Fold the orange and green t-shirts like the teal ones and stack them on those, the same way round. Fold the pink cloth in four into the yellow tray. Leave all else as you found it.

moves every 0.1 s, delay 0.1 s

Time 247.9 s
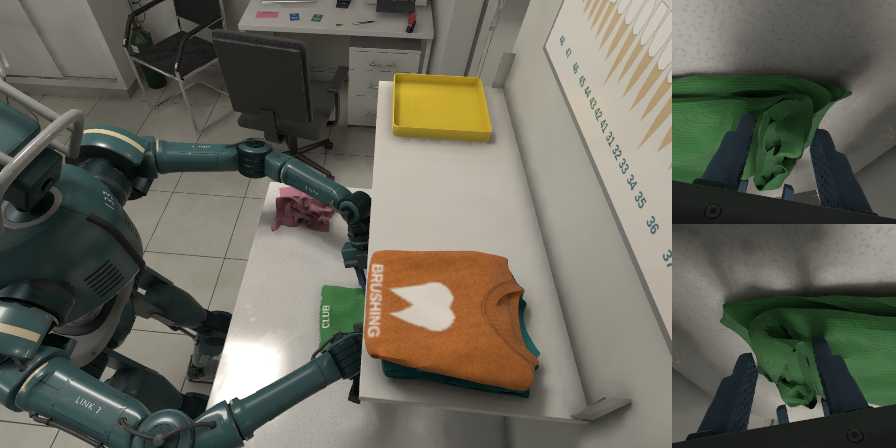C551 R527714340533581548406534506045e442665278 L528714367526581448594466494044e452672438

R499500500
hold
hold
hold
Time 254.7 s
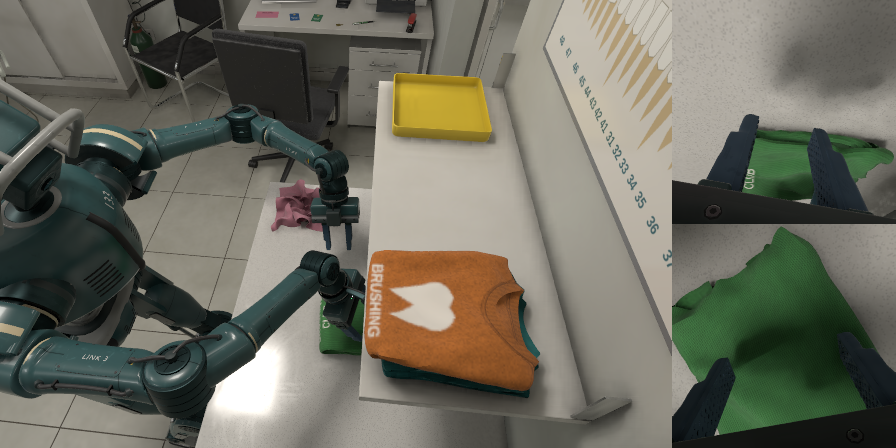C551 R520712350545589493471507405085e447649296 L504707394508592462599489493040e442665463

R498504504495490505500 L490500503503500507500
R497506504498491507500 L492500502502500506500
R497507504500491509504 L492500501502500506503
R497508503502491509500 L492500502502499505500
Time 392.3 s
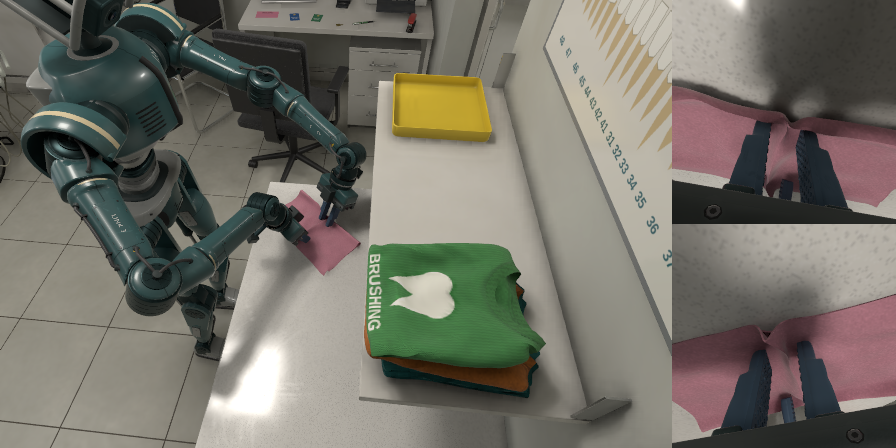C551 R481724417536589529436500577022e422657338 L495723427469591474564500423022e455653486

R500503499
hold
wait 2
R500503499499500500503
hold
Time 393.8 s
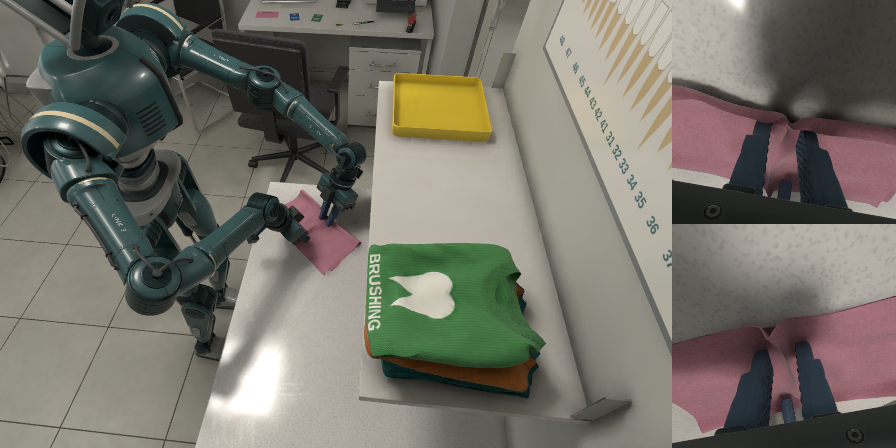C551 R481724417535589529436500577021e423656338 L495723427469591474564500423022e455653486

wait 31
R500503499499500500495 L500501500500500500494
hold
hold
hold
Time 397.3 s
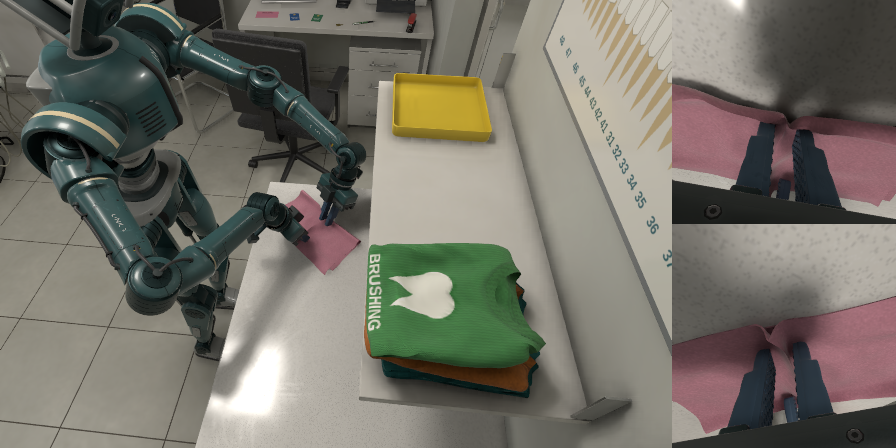C551 R481724417536589529436501577016e423656338 L495723427469591474564500423016e455653486

R499503499500500501495 L501501500500500500495
hold
R500503499500500500497 L500501500500500500497
L500501500500500500494
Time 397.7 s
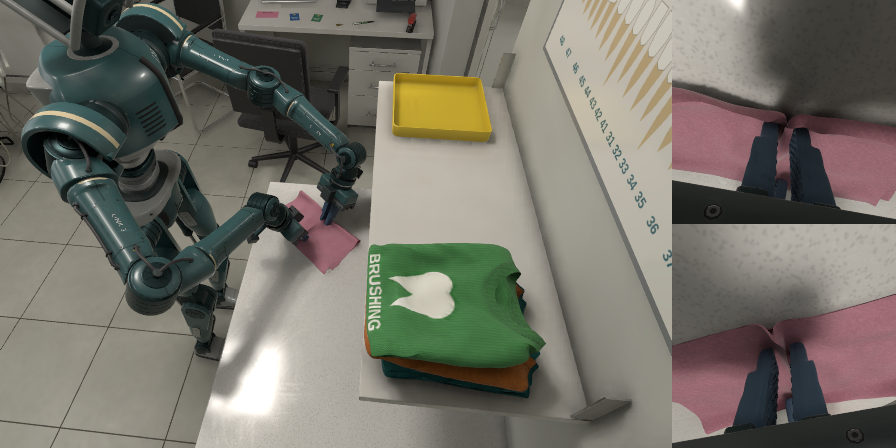C551 R481724417535589529436500577008e423656338 L495723427469591474564500423008e455653486

R500503499500500501497
L501501500500500500504
R500503499499500501505
hold
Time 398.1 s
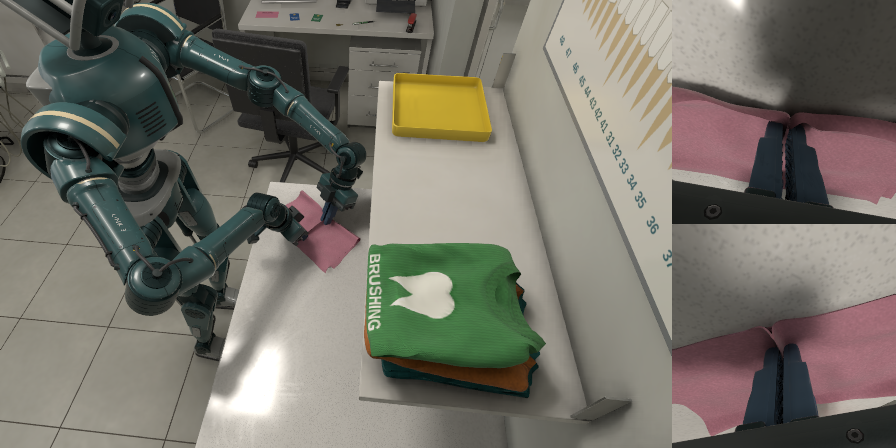C551 R481724417535589530436500577003e423656338 L495723427469591474564500423005e455653486

hold
R500503499500501500495 L500501500500500500495
hold
hold
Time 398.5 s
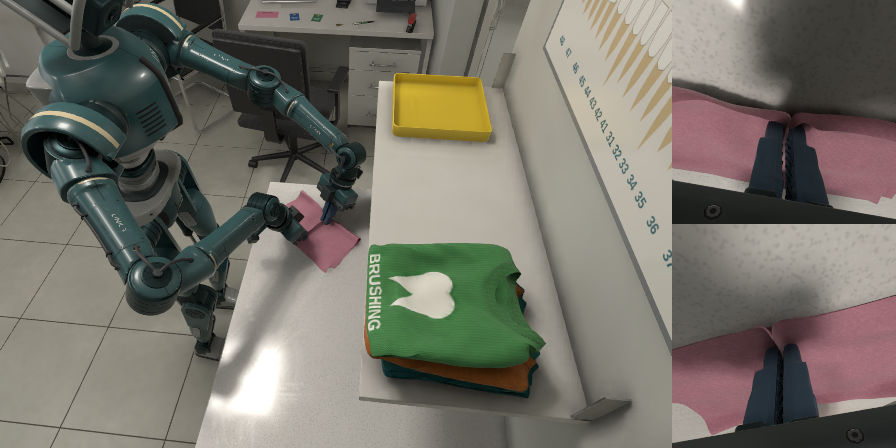C551 R481724417535589529436500577003e423656338 L495723427469591474564500423005e455653487

hold
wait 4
R499503499500500501510 L501501500501500500510
R499503499500500501507 L501501500501500500506
L500501500500500500500
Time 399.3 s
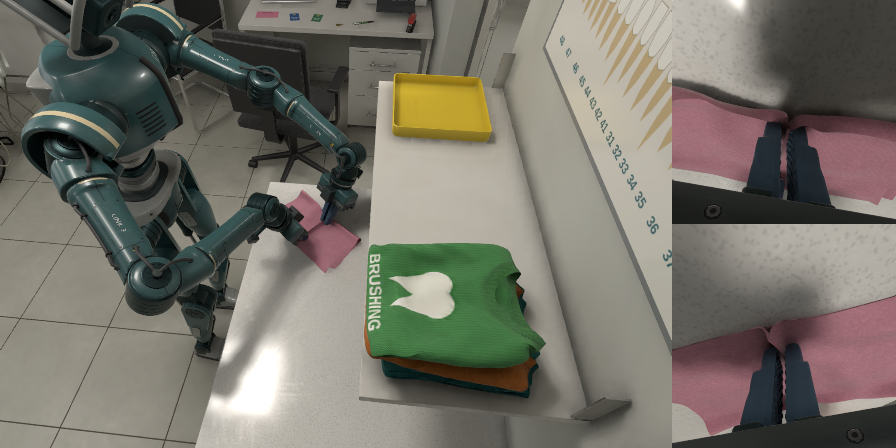C551 R481724417535589529436500577010e423656338 L495723428469591474564500423011e455653486

R500503500499500500497
hold
R500503500500500501506
hold
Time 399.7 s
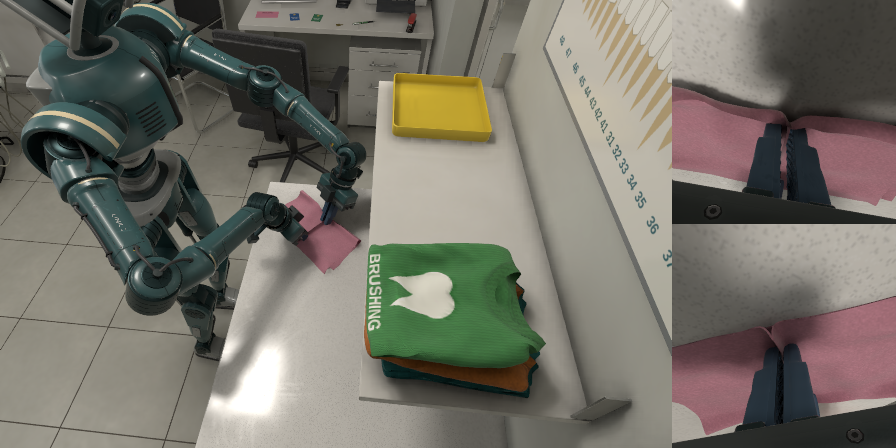C551 R481724417536589529436501577003e423657338 L495723428469591474564500423007e455653487

hold
R500503499500500500508 L500501499500500500508
hold
hold
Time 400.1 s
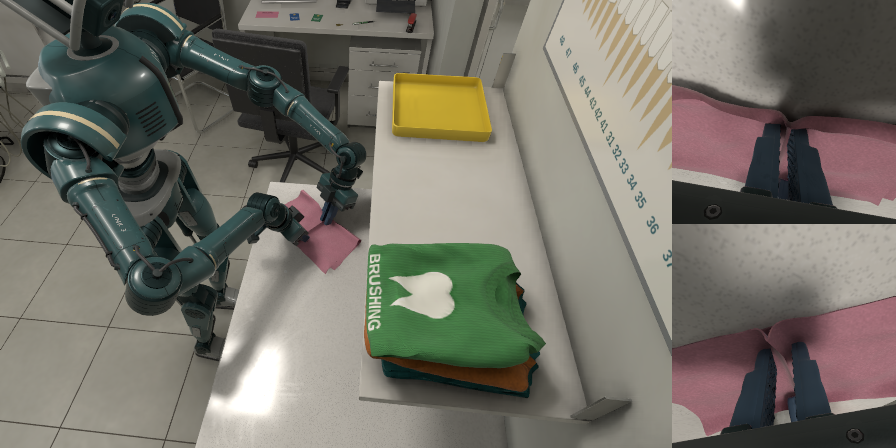C551 R481724417536589529436500577015e423656338 L495723427469591474564500423013e455653487

R499503500
R499503500500500501508 L500501500500500500507
hold
R500502499
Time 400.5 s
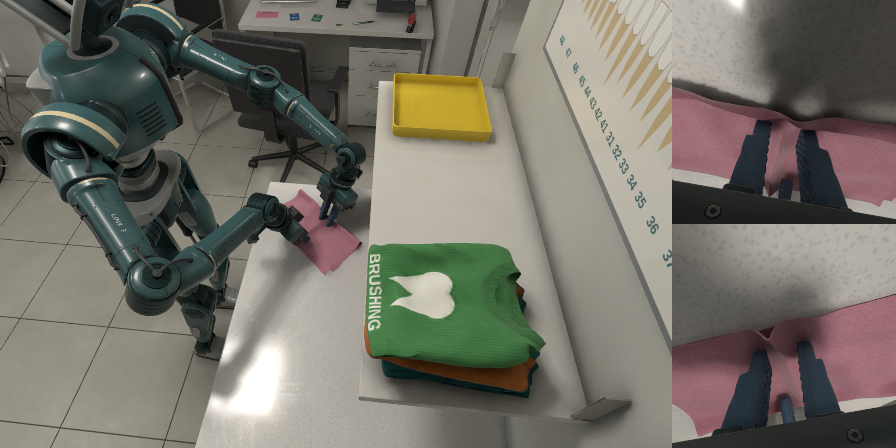C551 R481724417536589529436500577022e423656338 L495723427469591474564500423022e455653487

L501501500
R500502499499500500507 L501501500500500501508
hold
L500501500500500500500
L500501500
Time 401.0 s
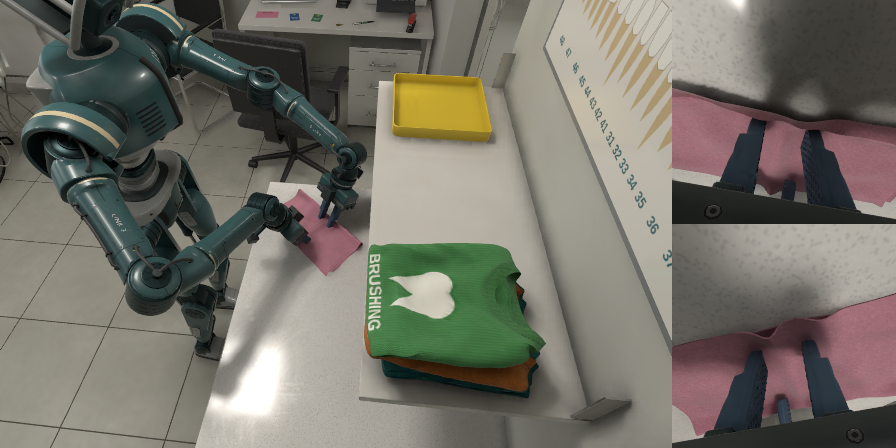C551 R481724417536589529436501577029e423656338 L495723427468591474564500423029e454653485

R500502500500500501508 L500501500500500500507
hold
hold
hold
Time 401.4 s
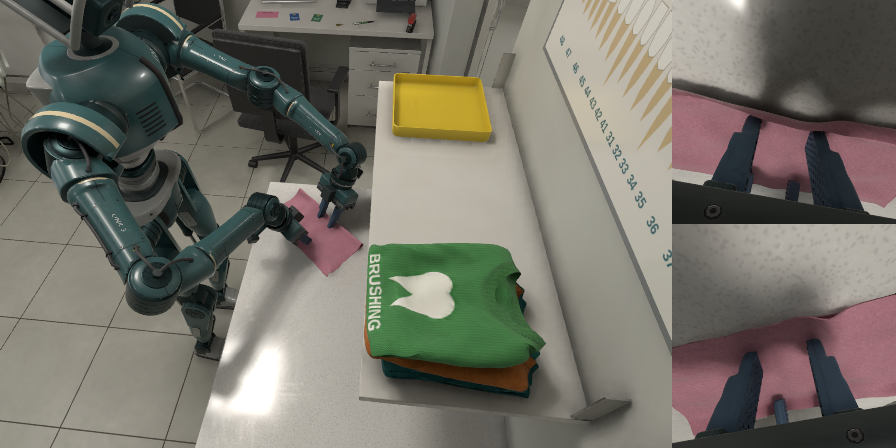C551 R481724417535589529436500577037e423656338 L495723428468591474564500423036e455653486

R500502499500501500508 L500501499500500500508
hold
hold
hold
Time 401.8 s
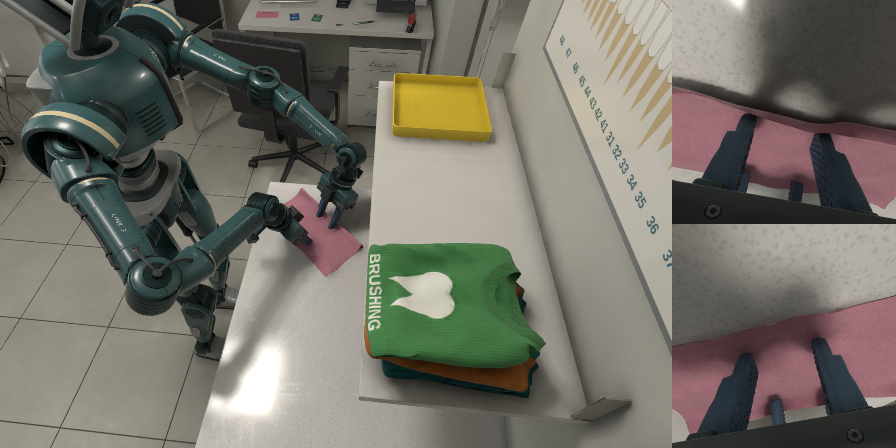C551 R481724417536589529436500577044e423657338 L495723427468591474564500423044e455653486

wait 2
R500498499 L500498500
R499495499 L500495500500500500510
R499494499 L499495499
R497495498 L497497498500500500518
R495496496 L495499497
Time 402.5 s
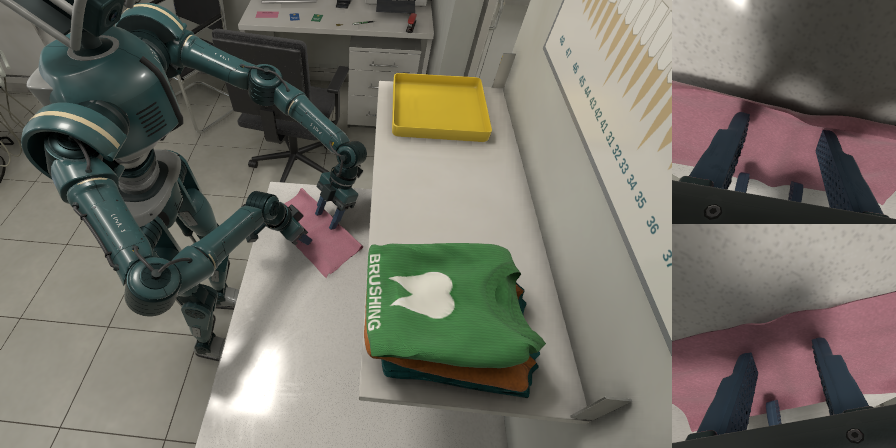C551 R481722416535589529437500577045e422656338 L495722427469591474564500423054e455652487

R494496495500499500503 L495499496500500500521
R494496495 L494499495
R494496496500500500500 L494499495500500500521
R494497495 L494500495
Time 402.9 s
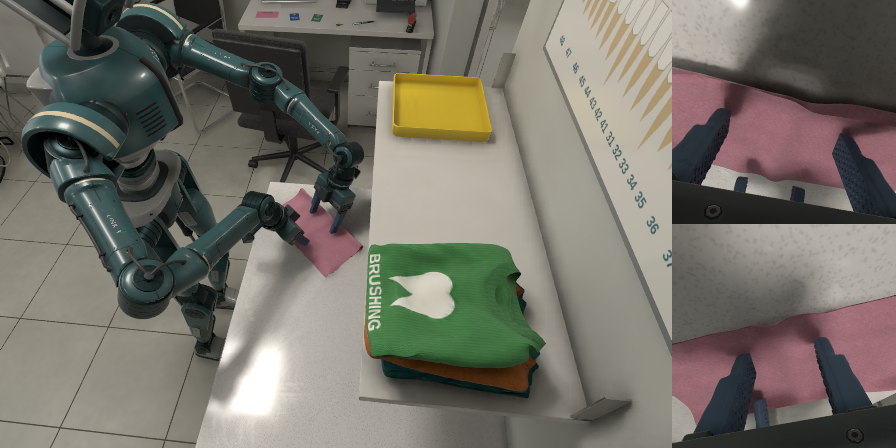C551 R478720415535589529436500577048e420655336 L492721426468591474564500423084e456652489

R494497495 L495500495500500500515
R495497496 L496499496
R496498497 L496499497
R498499498
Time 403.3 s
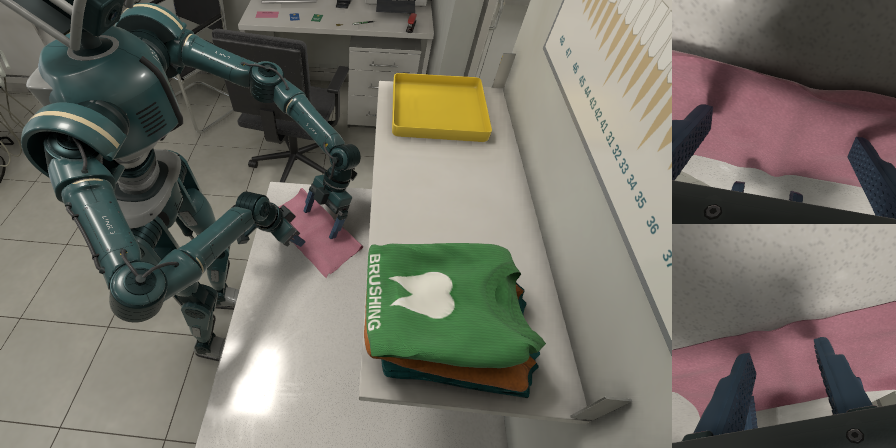C551 R476719413535589529436500577048e418654334 L490721423469591474564500423108e456651489

L499500500
hold
hold
L500503500
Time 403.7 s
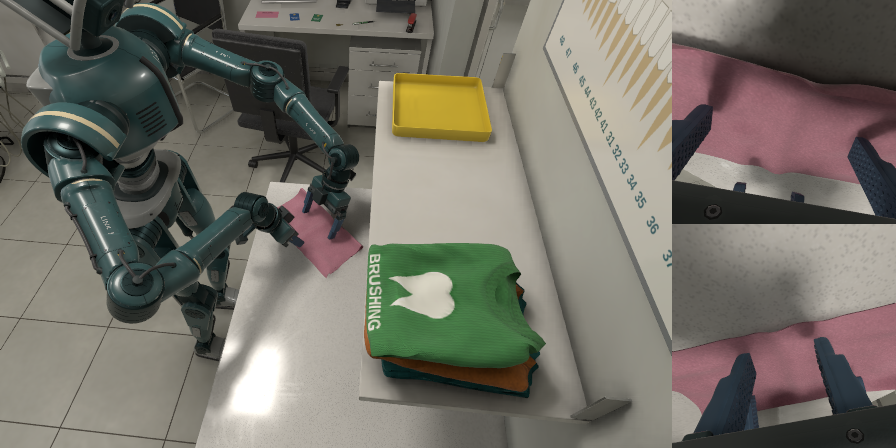C551 R476719412535589529436500577048e417653333 L490721423468591474564500423108e456651490

L500506500
L500507499
L500506500
L500504500
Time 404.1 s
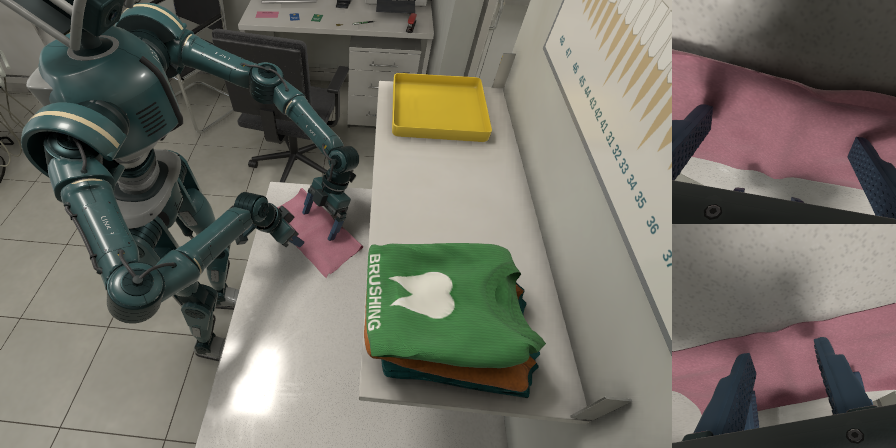C551 R476719412535589529436500577048e417653333 L490723423468591474564500423108e456652489

hold
R500500500
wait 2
L500502501
L501502502
L503502503
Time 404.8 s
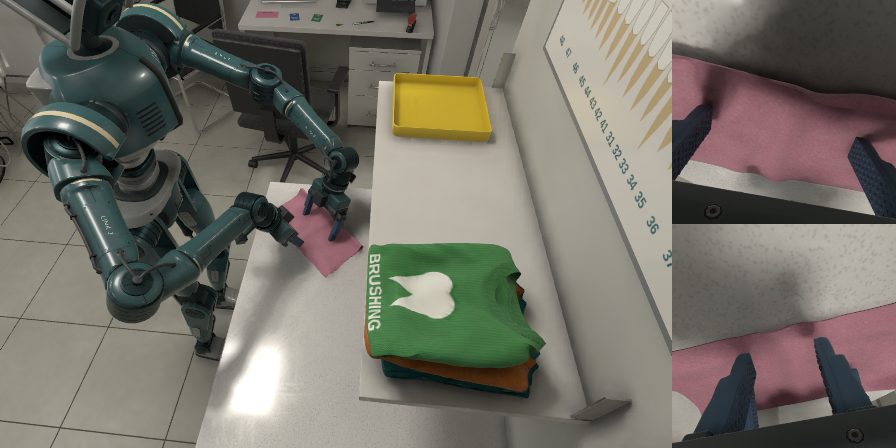C551 R475719412535589529436500577048e417653333 L490723423469591473564499423108e456653489

L504502503
L504502504
L504502504
L504502505
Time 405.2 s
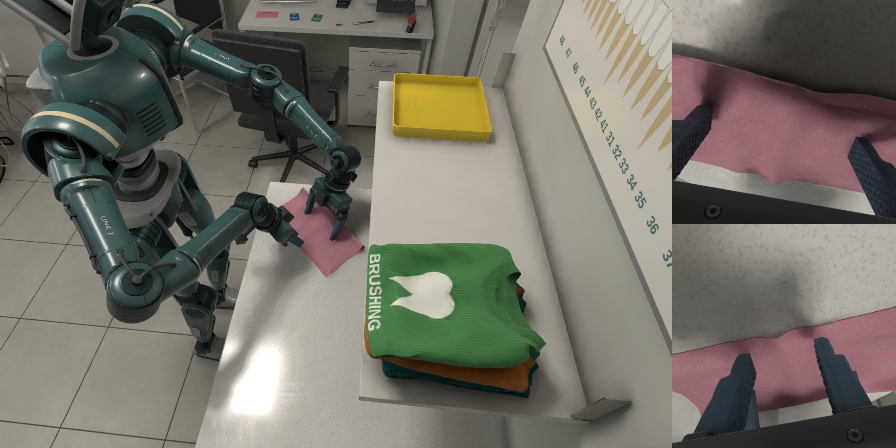C551 R475719412535589529436500577048e417653333 L491723424469591473564499423108e455653488

L504502504
L505502505
L505502505
L505502505
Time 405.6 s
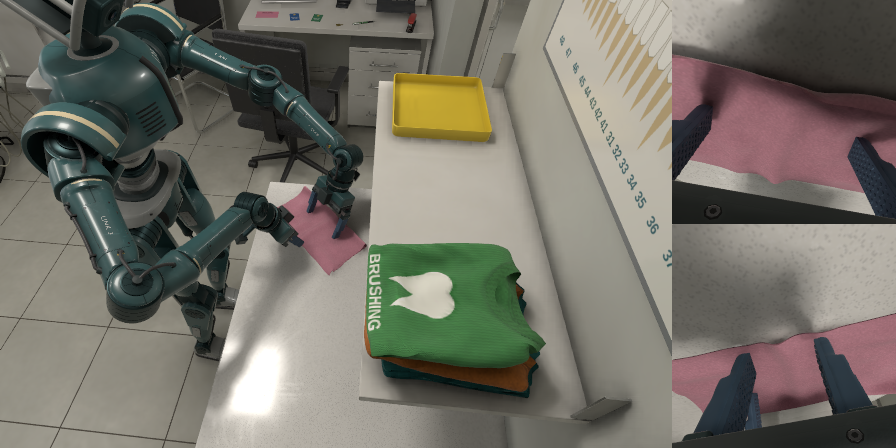C551 R475719412535589529436500577048e417653333 L493723425469591473564499423108e455653487

L504502504
L503502504
L503502504
L503502504
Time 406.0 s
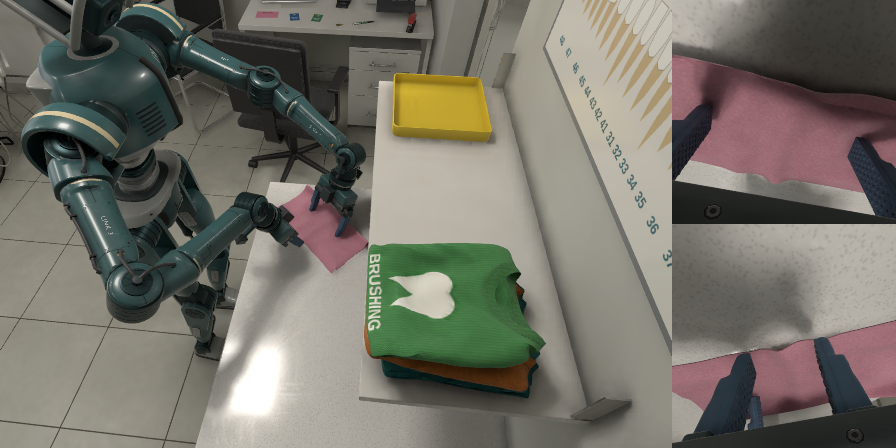C551 R475719412535589529436500577048e417653333 L494723427469591473564499423108e455653486

L503502503
hold
hold
hold
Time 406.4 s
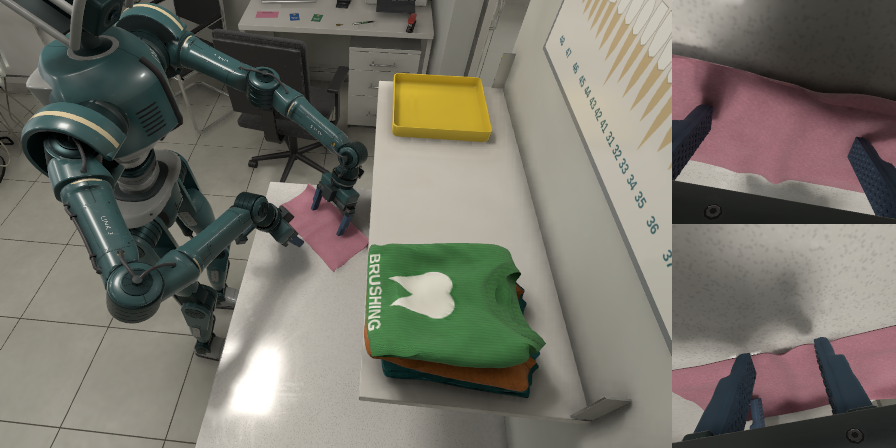C551 R475719412535589529436500577048e417653333 L495723428469591473564499423108e454653485

R500500500500500500507 L499502500
R500500500500500500516 L497502498
R500500499 L495502497
R500500499500500500515 L494502496
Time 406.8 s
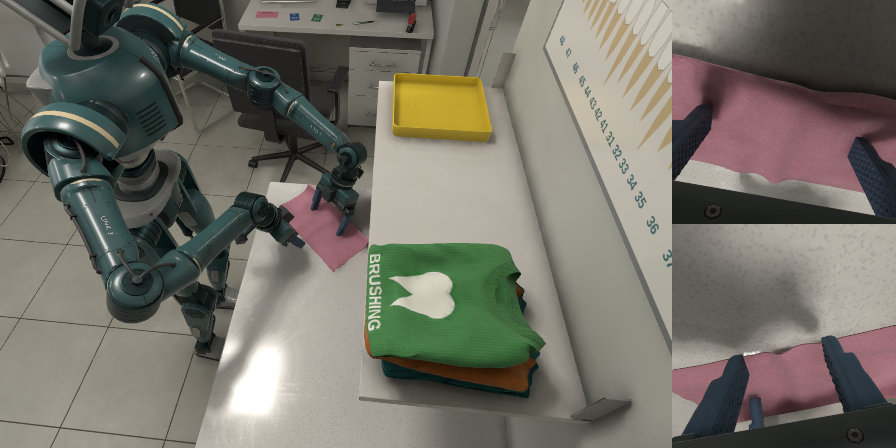C551 R475719412535589529436500577063e417653333 L495723427469591473564499423108e455653486

R499500499 L493502496
R499500499500500500512 L493502495
L493502495
R500501499500500500511 L493502495
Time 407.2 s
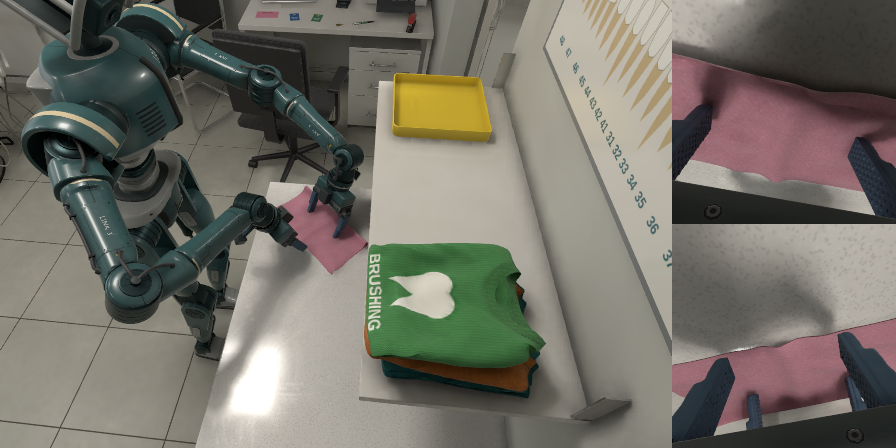C551 R475718412535589529436500577084e417653333 L493723425469591474564499423108e455653488

L493502496
R499500499500500500507 L493502496
L494502497
L495502497
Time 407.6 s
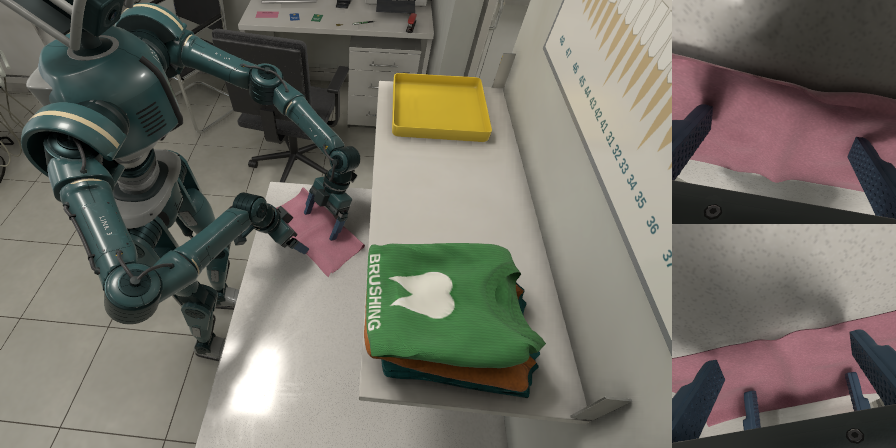C551 R475719412535589529436500577100e417653333 L491723424469591473564499423108e456653489

hold
hold
hold
R502501501 L499498500501500500497
R504502503 L500494500
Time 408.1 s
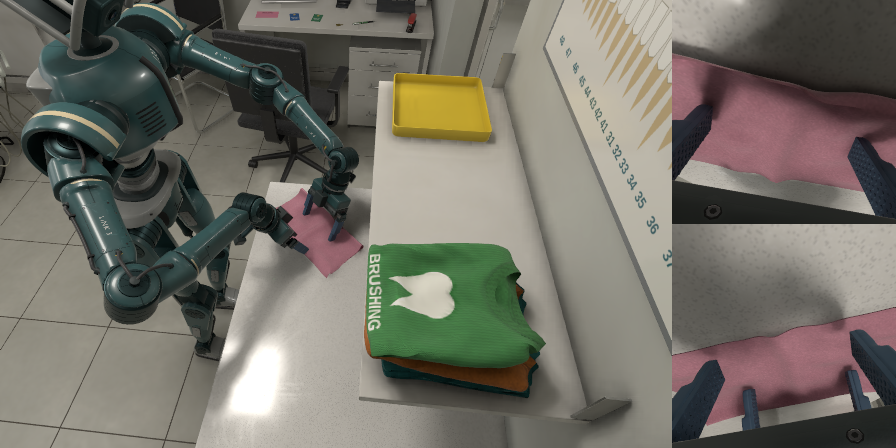C551 R475718412535589529436500577100e416653333 L490723423469591474564499423108e456653489

R505503504 L503491502
R506503505 L505491504
R507503505 L509494507
R507503505 L512496509500500501496
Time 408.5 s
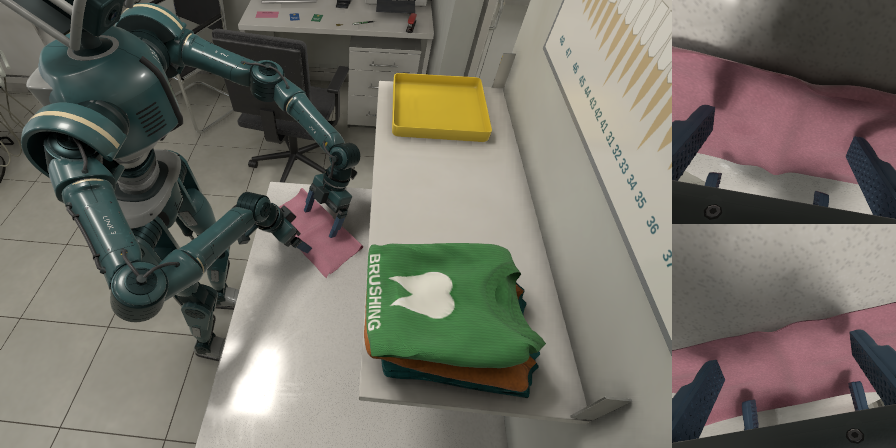C551 R477720413535589529436500577100e418654334 L491720424469592474564500423105e456651490

R507503505 L511498508
R506503505 L507500506
R506502504 L504502504
R504502504 L503504502
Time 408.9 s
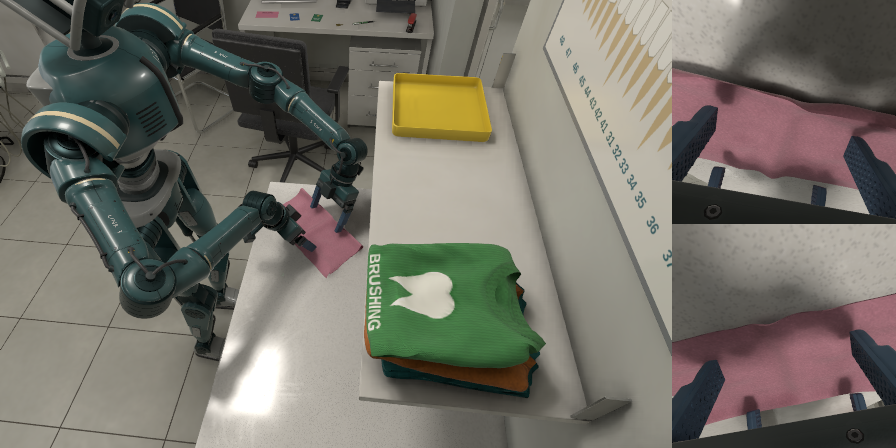C551 R480721416535589529436500577100e421655336 L495719427468591474564500423101e456651488

R503501502 L501504501
L500502500
hold
hold
R500503500 L500503500
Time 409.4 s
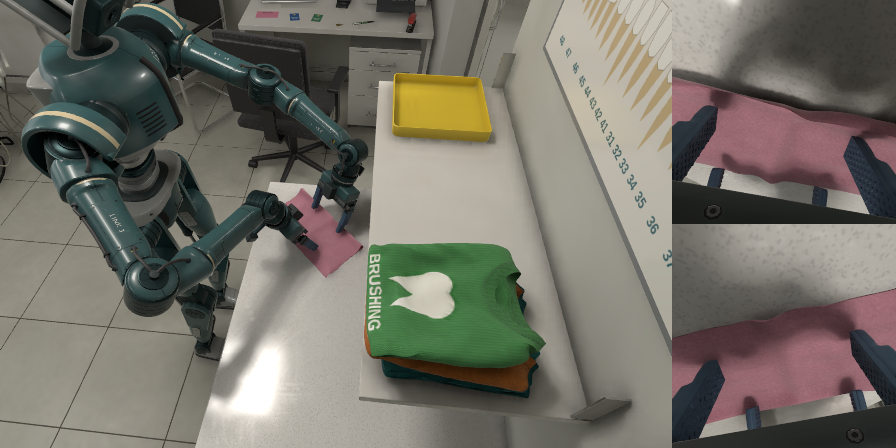C551 R481721416535589529436500577100e422656338 L495720428468591474564500423101e455651487

R500506500 L500506500
R500508500 L500508500
R500507500 L500507500
R500505500 L500505500500500500497
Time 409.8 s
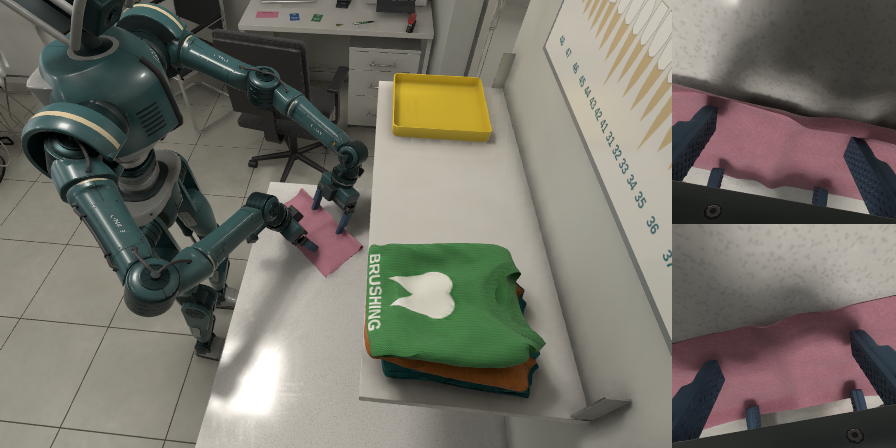C551 R481723416535589529436500577100e422657338 L495722428468591474564501423101e454653485

Re502498501 L500503500500500500509
R500504499500500501500
hold
hold
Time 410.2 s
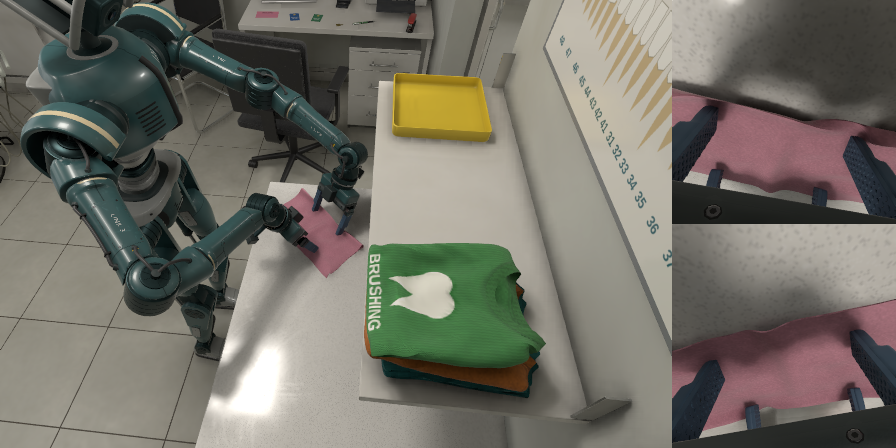C551 R481724416536589529436500577100e422656338 L496723428469591474564500423100e454653484

hold
R500499500
R501495501
R505495503
R507497506
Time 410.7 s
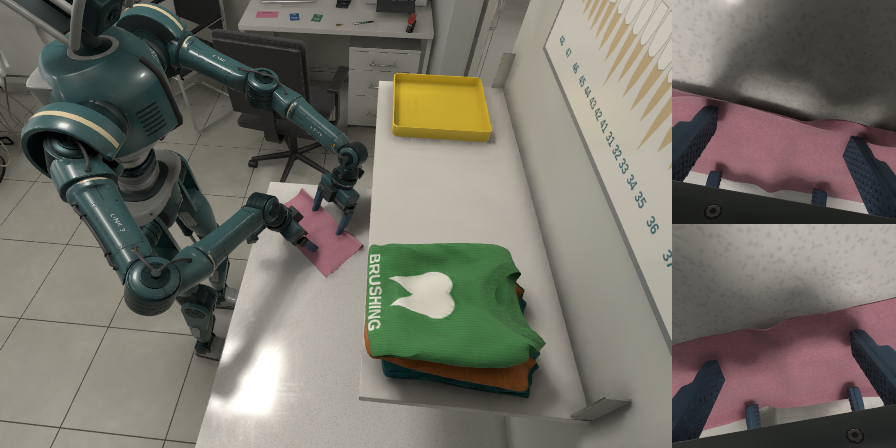C551 R481723416535589529436500577100e422656338 L496723428469591474564500423100e454653484

R506499504 L499502501
hold
hold
hold
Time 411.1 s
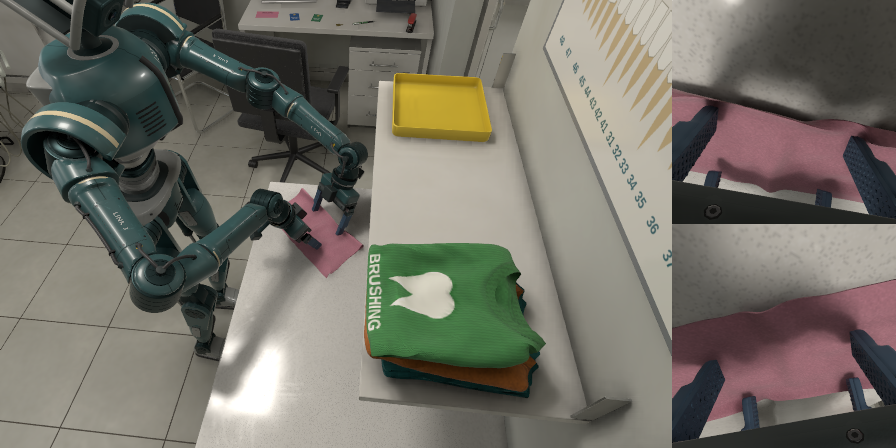C551 R483722418535589529436500577100e424656339 L496723428469591474564500423100e454653485

R500502500
R500505500
R500507500
R500506500
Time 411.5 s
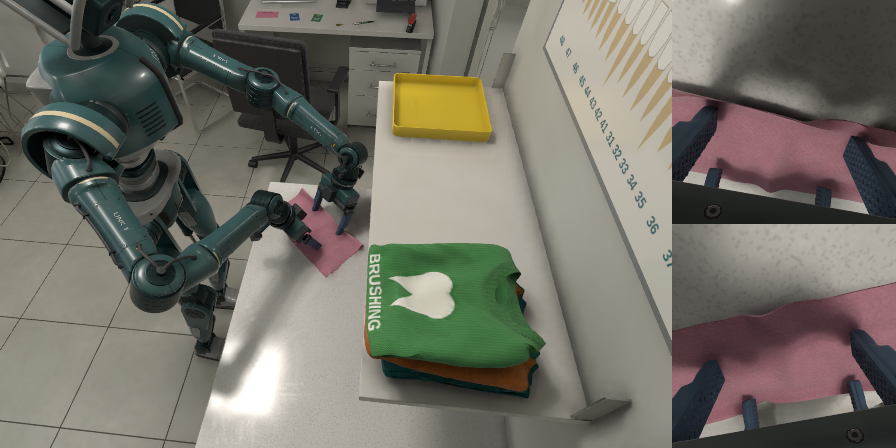C551 R483723418535589529436500577100e424656340 L496723428469591474564500423100e454653485

hold
R500503500
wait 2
R500503500500500500495 L500502501501500500495
hold
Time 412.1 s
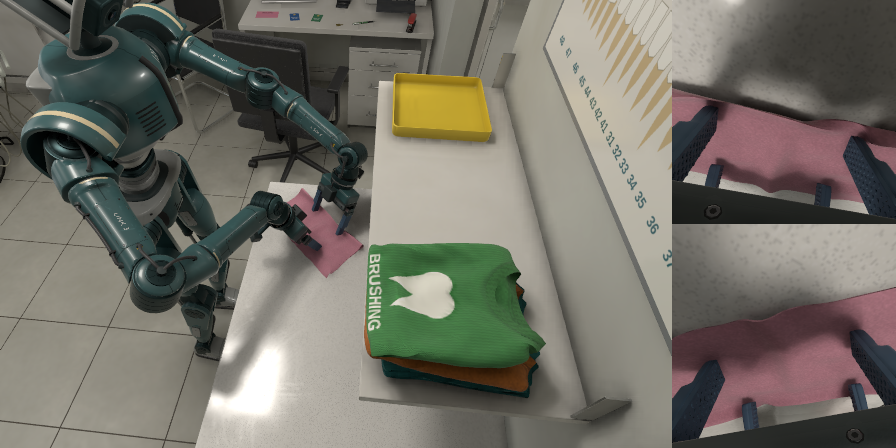C551 R483724418535589529436500577100e424657340 L496723428469591474564500423100e454653485

hold
R500503500500500501500
hold
hold
hold
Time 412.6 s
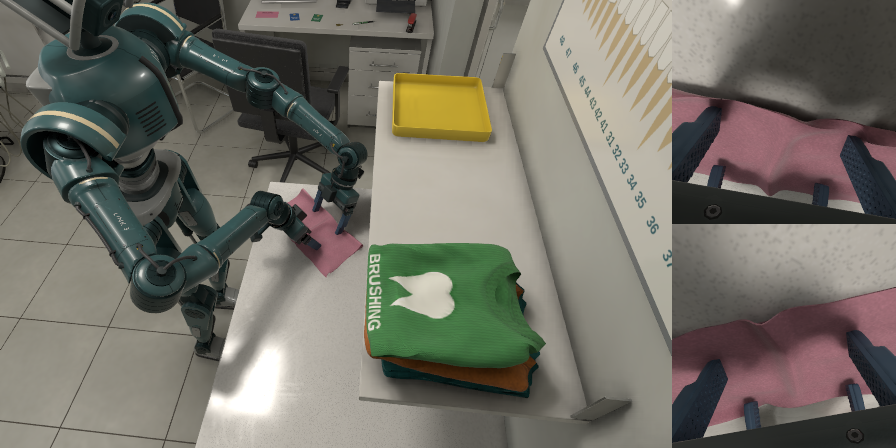C551 R483724418535589529436500577095e424657340 L496723428469591474564500423095e454653485

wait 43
R500503500500500500494 L499502501500500501494
hold
hold
R500503499 L500502500
R500503499500500501494 L500502500501500500495
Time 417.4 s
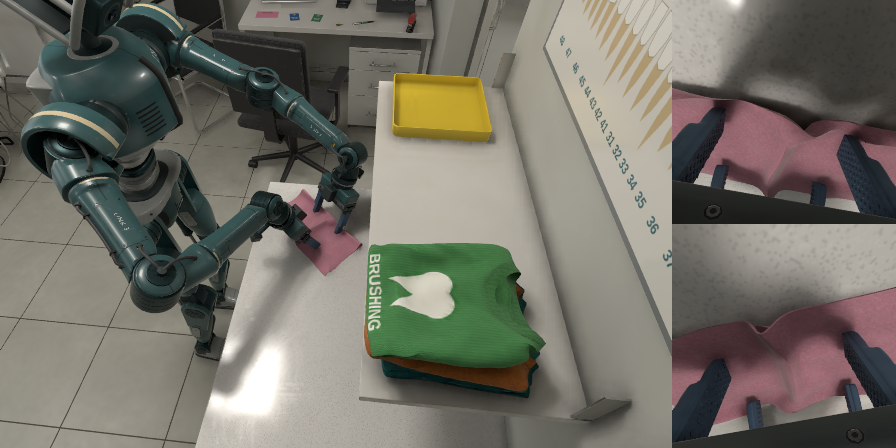C551 R483724418536589529436500577089e424657340 L495723428469591474564499423089e454653485

hold
L500502501501500500497
hold
R500503500500500500495 L499502501500500501497
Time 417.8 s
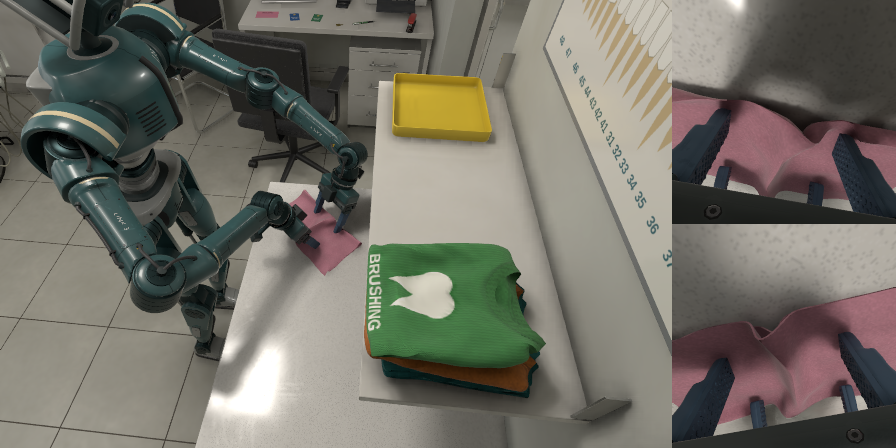C551 R483724418535589529436500577083e424657340 L496723428469591474564500423081e454653484

hold
hold
hold
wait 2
L500502500
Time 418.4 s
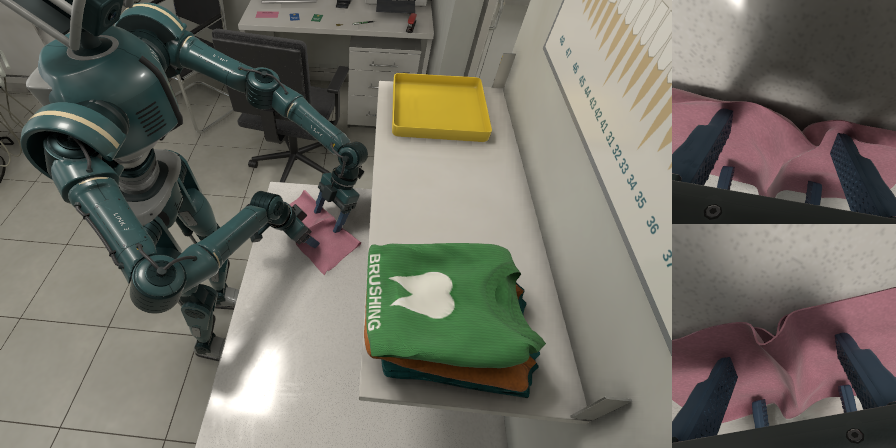C551 R483724418536589529436500577079e424657340 L495723428469591474564500423078e454653485

hold
hold
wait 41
R499503500500500501494 L499502501501500500494
hold
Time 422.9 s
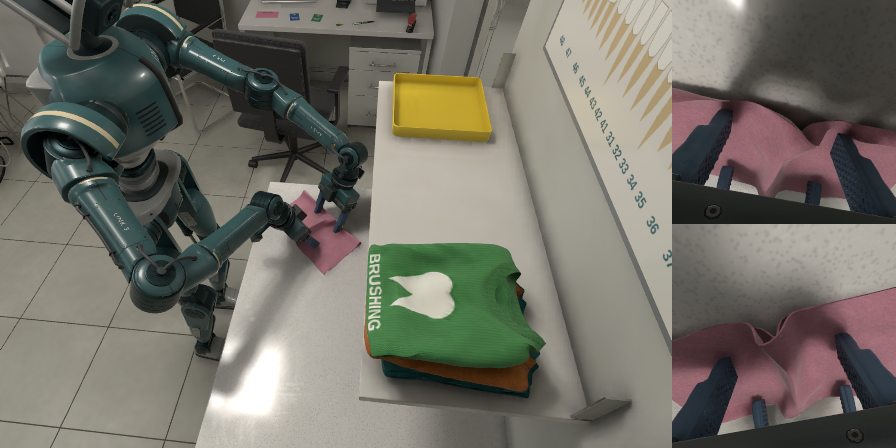C551 R483724418536589529436500577079e424657340 L496723428468591474564500423078e454653484

hold
L500502500
R500503499500500501495 L500502500500499500495
hold
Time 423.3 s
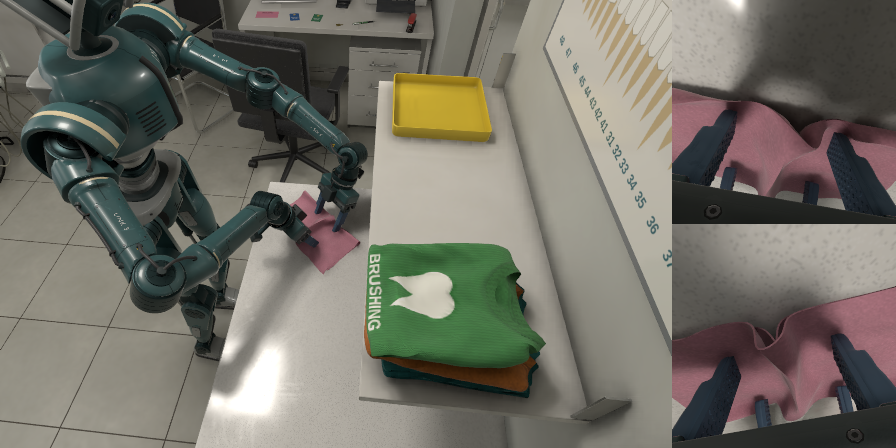C551 R483724418535589529436500577073e424657340 L495723428469591474563500423072e454653484

R500503500500500500497
R500503500500500500490
hold
R500503499500500501509
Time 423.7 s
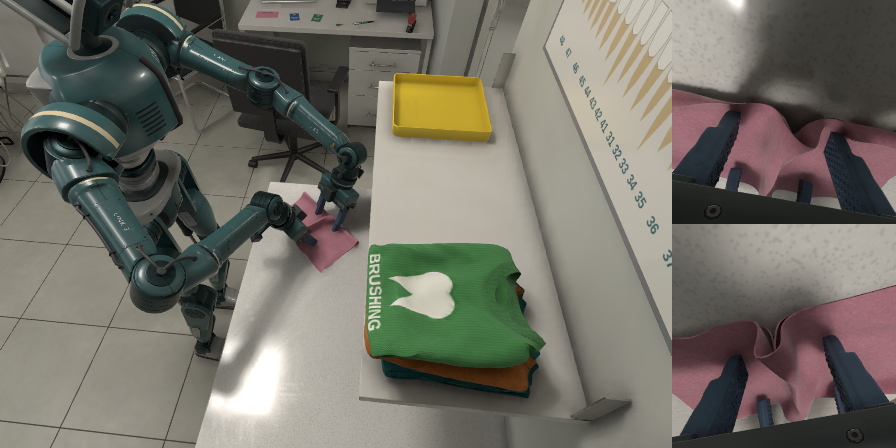C551 R483724418536589529436500577058e424657340 L495723428469591473564499423067e454653486

hold
hold
hold
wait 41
R500503500500500501495 L500502501501500501494
